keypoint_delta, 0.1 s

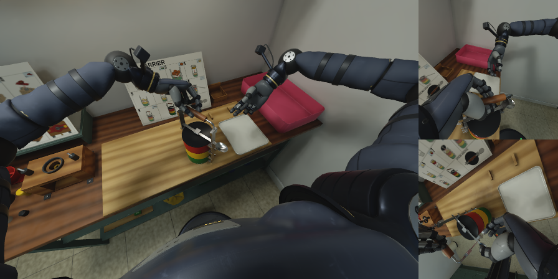R 99 363 378, -72 22 -65, -9 91 40, 29, tips 15 25 125, 24 69 125, 7 68 125, -10 40 66, -22 39 59. L -49 327 331, 51 71 -49, -65 -6 -76, 13, tips 14 -33 124, 23 -61 124, 6 -61 125, -10 -43 56, -22 -42 51. Head -19 56. Camera 617, 0 83 56, 100 0 0

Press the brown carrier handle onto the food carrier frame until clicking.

R500500500500504502500496498t500500500i500499500m500500500r500500500l500500500 L499502500509501510492500491t501484495i499507497m500508496r500500500l501501501
